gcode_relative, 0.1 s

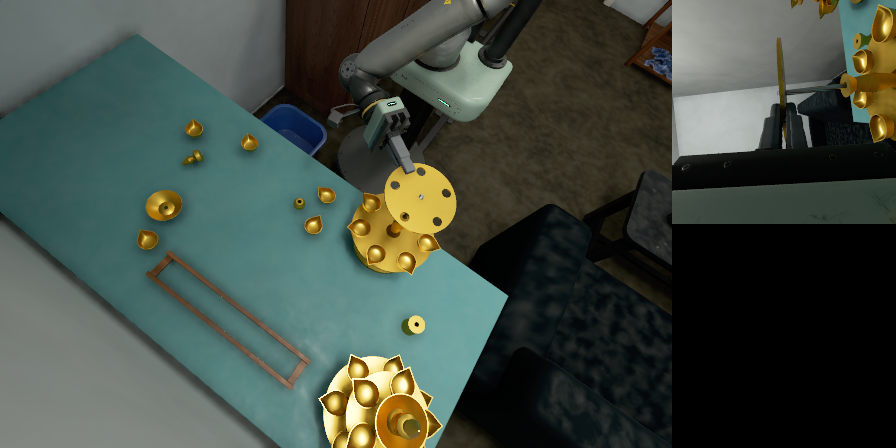R 557 156 265, 49 87 -9, -4 -7 -100, 4. Camera 968 187 808, -39 -12 -91, -58 80 15

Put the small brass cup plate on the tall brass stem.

G91 G1 X-1.0 Y0.0 Z-2.1 A0.0 B0.0 C0.0 S0.0
